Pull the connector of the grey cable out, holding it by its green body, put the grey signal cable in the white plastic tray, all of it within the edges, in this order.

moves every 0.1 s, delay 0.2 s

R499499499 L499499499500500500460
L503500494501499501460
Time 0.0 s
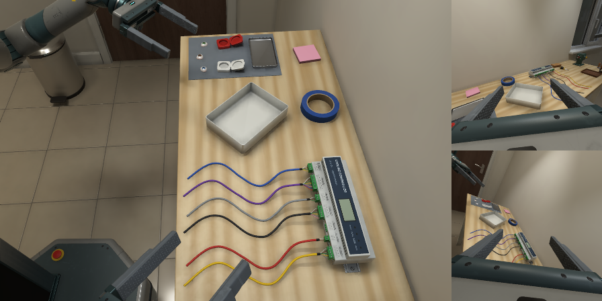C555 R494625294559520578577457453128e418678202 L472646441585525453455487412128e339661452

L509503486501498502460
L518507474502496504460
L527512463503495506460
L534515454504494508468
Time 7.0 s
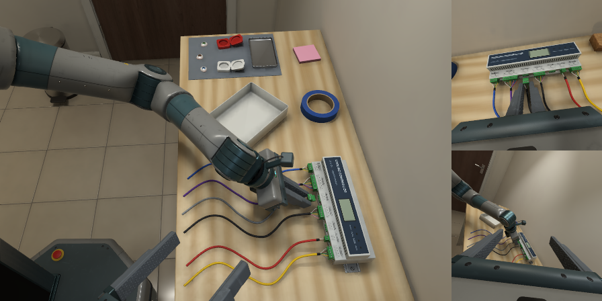C555 R494625294559520578577457453128e418678202 L549695350567574504506500400015e450658412

hold
L499489500
L499478501
L499463501
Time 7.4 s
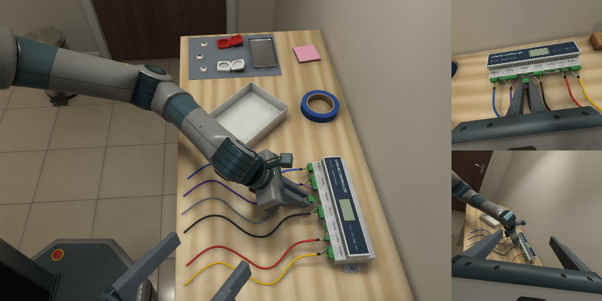C555 R494625294559520578577457453128e418678202 L549695350567574504506500400014e450658412

L499451503500499500500
L499439504500498500500
L499432506500497500500e520468503
L498428507500497499500e524456508
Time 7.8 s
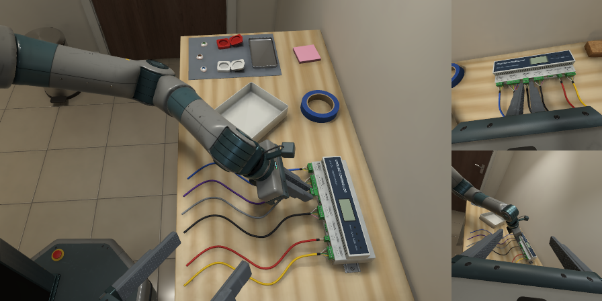C555 R494625294559520578577457453128e418678202 L549685350567574504507500400014e452655413

L498426508500497499500e524450510
L497426509501497499500e524442512
L497426509500497500500e522436513
L497426512500497500500e519435513
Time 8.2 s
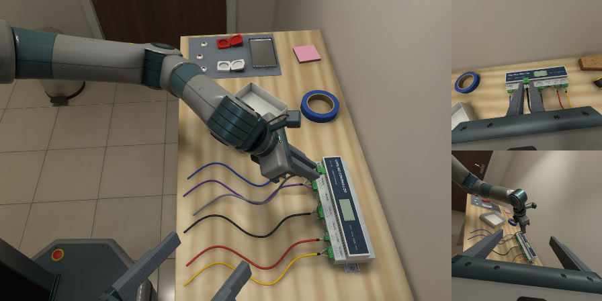C555 R494625294559520578577457453128e418678202 L549660353568573507510500401014e460639416

L497427515500497500500e514439513
L496430523500496500500e508440517
L494433530500496499500e502446520
L493439540500495499500e495456525
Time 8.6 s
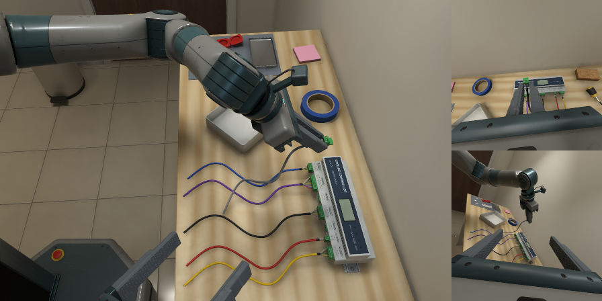C555 R494625294559520578577457453128e418678202 L548638357568573509513500401014e465620421

L491447549500496499500e488468530
L490458558500496499500e482476535
L489468564500496499500
L489479568500496499500
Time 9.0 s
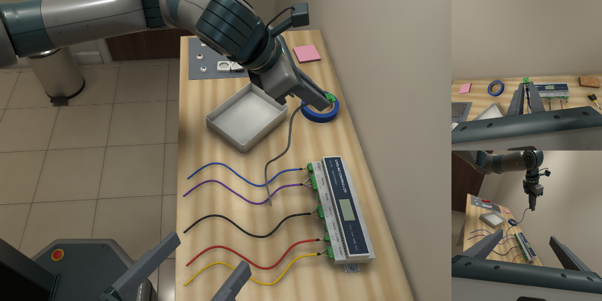C555 R494625294559520578577457453128e418678202 L546621371568572512518500402014e463607430

L488487571500496499500
L488494571501496499500
L488499572501496499500
L488501571501496499500
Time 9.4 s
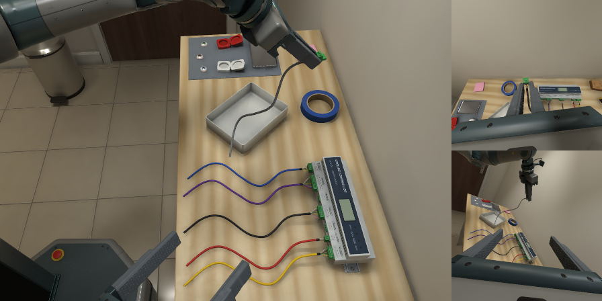C555 R494625294559520578577457453128e419678202 L543616389568572515521500402014e456605440

L488502569500496500500
L489502563500497500500
L491501554500497499500
L493500541
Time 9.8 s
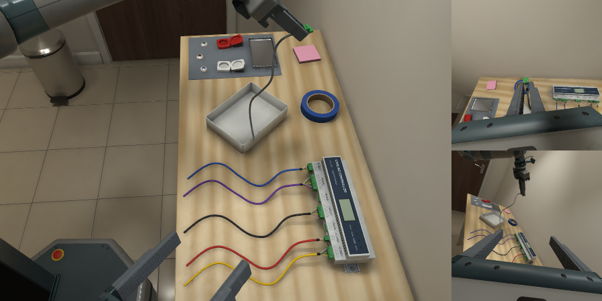C555 R494625294559520578577457453128e419678202 L540616411568571518525500403014e443606453

L494500529
L496499517
hold
hold
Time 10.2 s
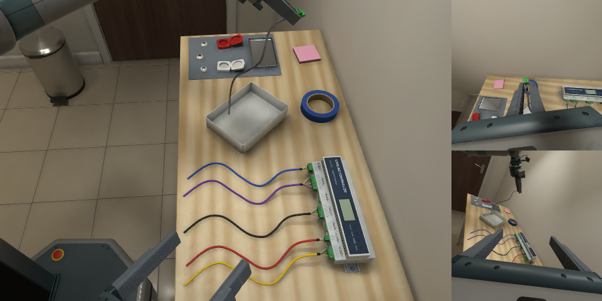C555 R494625294559520578577457453128e419678202 L538617424568571519527500404014e434606460

hold
hold
hold
hold
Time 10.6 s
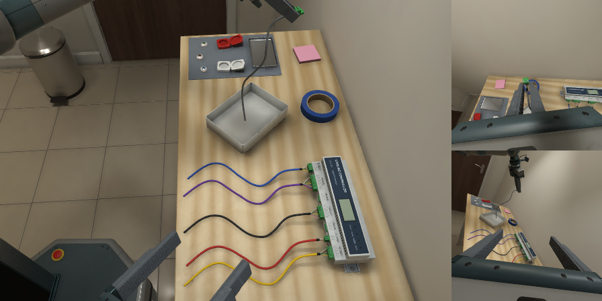C555 R494625294559520578577457453128e419678202 L538617426568571519527500404014e433606461

L499498498
hold
hold
hold
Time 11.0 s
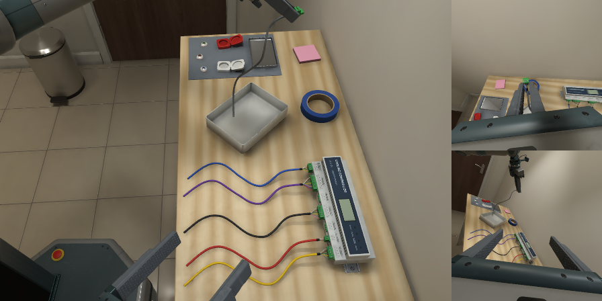C555 R494625294559520578577457453128e419678202 L538617426568571519527500404014e433606461

hold
hold
hold
hold
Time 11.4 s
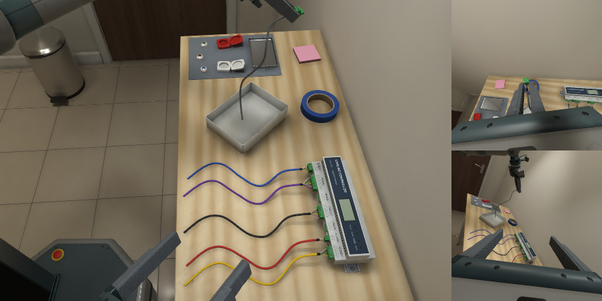C555 R494625294559520578577457453128e419678202 L538617426568571519527500404014e433606461

hold
hold
hold
hold
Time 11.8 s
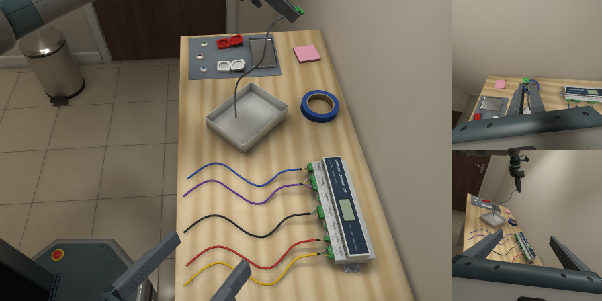C555 R494625294559520578577457453128e419678202 L538617426568571519527500404014e433606461

hold
hold
hold
hold
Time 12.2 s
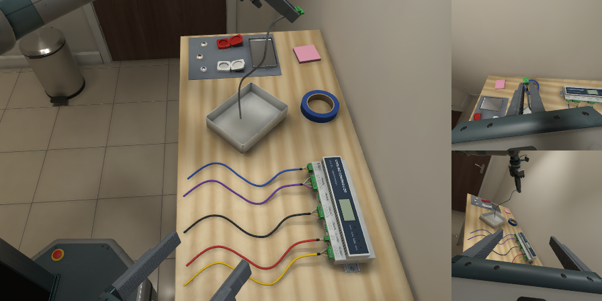C555 R494625294559520578577457453128e419678202 L538617426568571519527500404014e433606461

hold
hold
hold
hold
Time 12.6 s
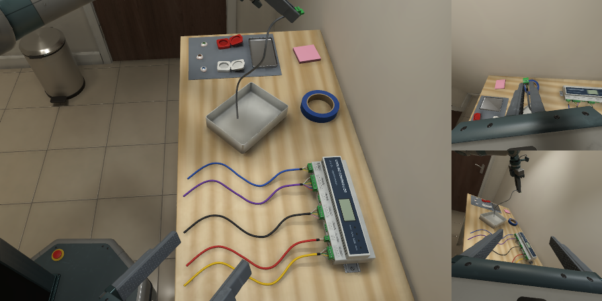C555 R494625294559520578577457453128e419678202 L538617426568571519527500404014e433606461

hold
hold
hold
hold
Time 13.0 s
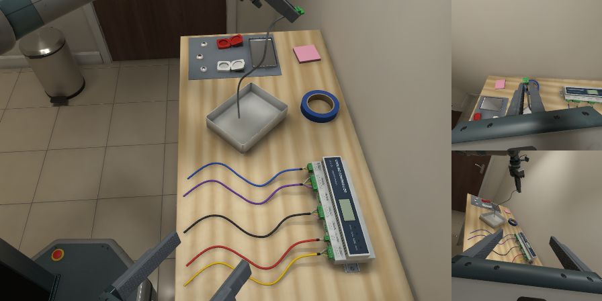C555 R494625294559520578577457453128e419678202 L538617426568571519527500404014e433606461

L497511498
L495523498
L493538497
L492545498
L492551497e487518505
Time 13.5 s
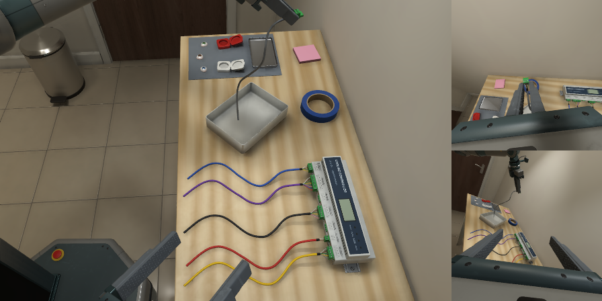C555 R494625294559520578577457453128e419678202 L538620425568571519527500404014e432607462

L493553495
L494554494
L495554493
L497554492
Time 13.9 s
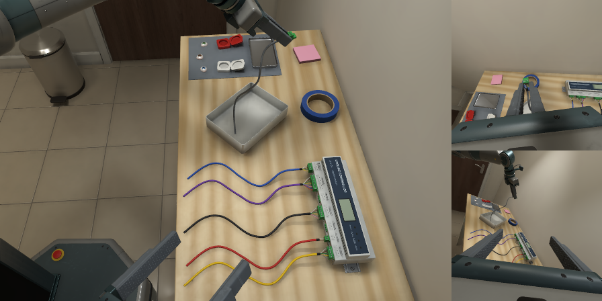C555 R494625294559520578577457453128e418678202 L536637424568571519528500404014e427614464

L499553491
L500552490
L501550490
L500549491e500519494
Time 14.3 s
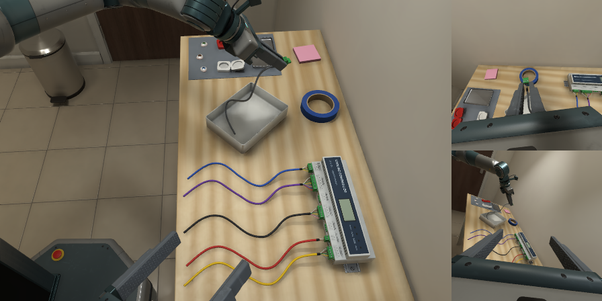C555 R494625294559520578577457453128e418678202 L535652423568571519528500404014e425620463

L498548494
L494546499
L490543504
L487539510
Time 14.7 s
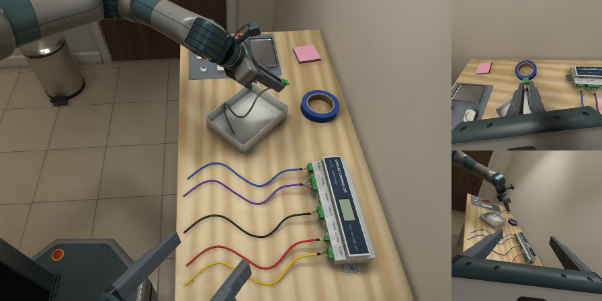C555 R494625294559520578577457453128e418678202 L536670420568571520528500404014e424627462

L484535514
L484532516
L485529516
L487527515
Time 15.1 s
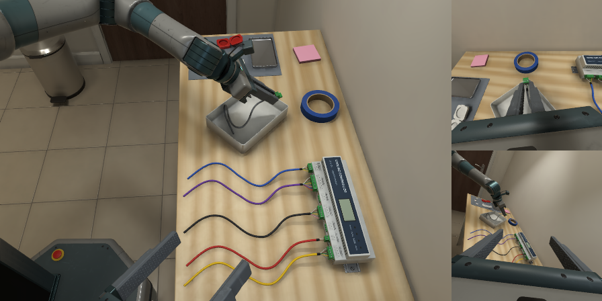C555 R494625294559520578577457453128e418678202 L532682423568571519528500404014e419631464

L488526513
L490523512
L491520511
L492517509
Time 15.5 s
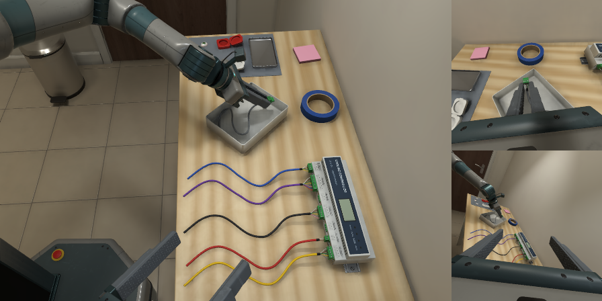C555 R494625294559520578577457453128e418678202 L528691428568571519527500404014e414632465

L493513507
L495508504
L497504502
hold
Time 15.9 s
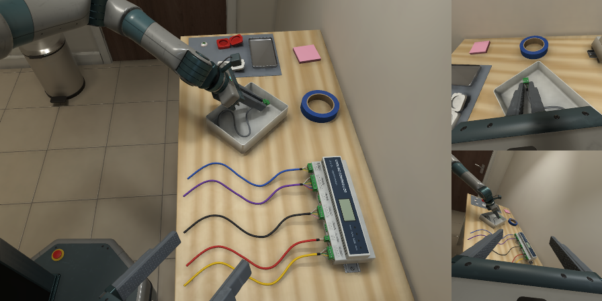C555 R494625294559520578577457453128e418678202 L526697431568571519527500404014e411633466

hold
hold
L499499499500500500518
hold
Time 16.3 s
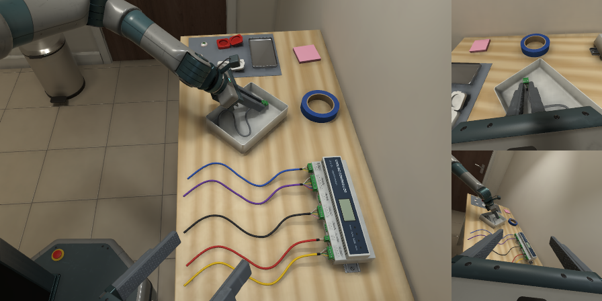C555 R494625294559520578577457453128e418678202 L526698431568571519528500404014e411633466

hold
hold
L499497499
L499489499
L498479499e502490503
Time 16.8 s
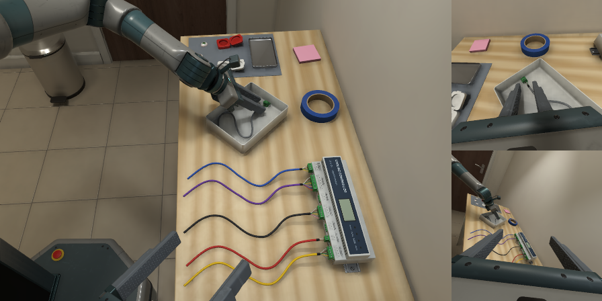C555 R494625294559520578577457453128e418678202 L526698431568571519528500404032e411634466

L494468498e500484506
L487461496
L475457492
L464455489
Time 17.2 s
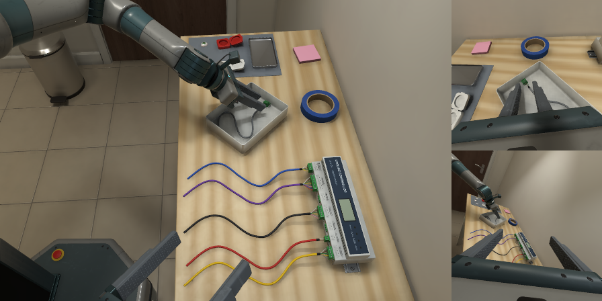C555 R494625294559520578577457453128e418678202 L525692431568571519528500404032e411629468

L456455487
L453455486
L456458487
L460463488
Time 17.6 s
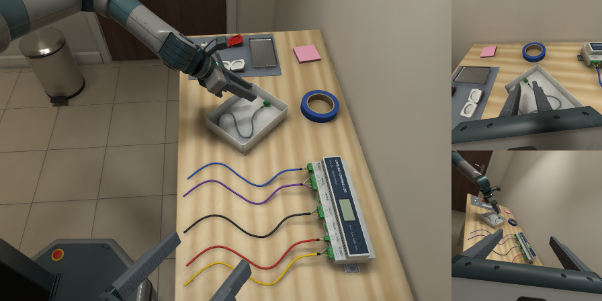C555 R494625294559520578577457453128e418678202 L516680428568571519528500404032e407624471

L469471491
L477479493
L486487496
hold
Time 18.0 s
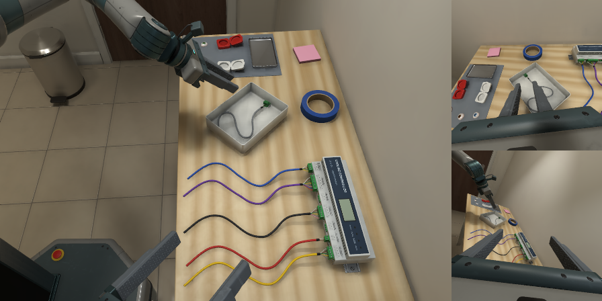C555 R494625294559520578577457453128e418678202 L504668425568570519527500404032e401617475

hold
hold
hold
hold
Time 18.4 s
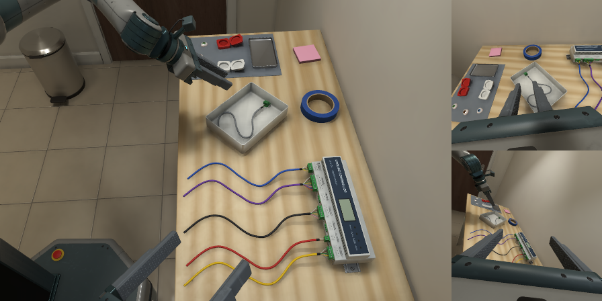C555 R494625294559520578577457453128e418678202 L501665424568571519528500404032e399616475

hold
hold
hold
hold
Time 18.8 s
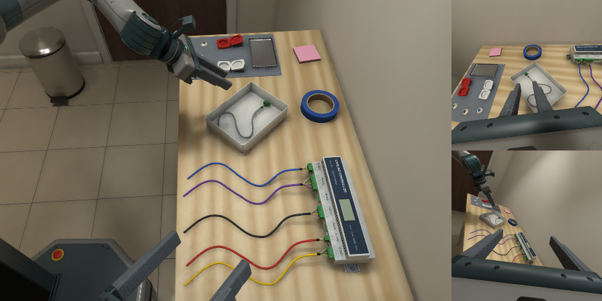C555 R494625294559520578577457453128e418678202 L500665424568571519528500404032e399616475

hold
hold
hold
hold
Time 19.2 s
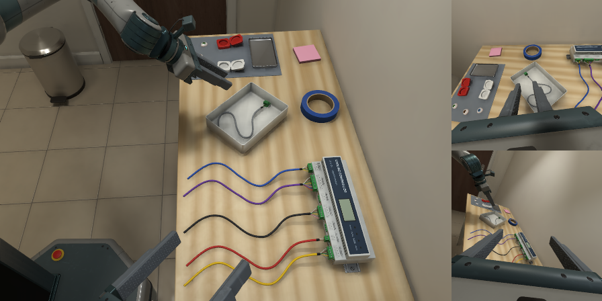C555 R494625294559520578577457453128e418678202 L500665424568571519528500404032e399616475

done
